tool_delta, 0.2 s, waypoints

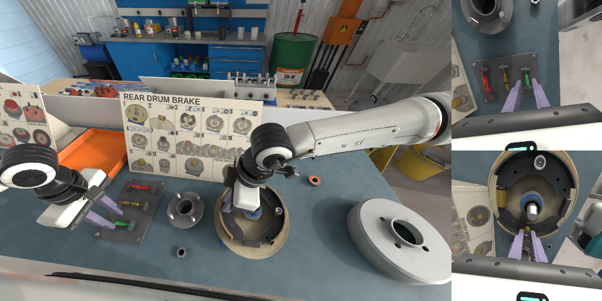R 4 428 186, -27 96 3, -10 0 -99, 17. L -335 466 157, 0 100 0, -10 0 -99, 28. Base. Head 6 47. Camera 537, 0 73 68, 100 0 0

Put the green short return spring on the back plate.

R499500498500500500483 L500501515 B500500500
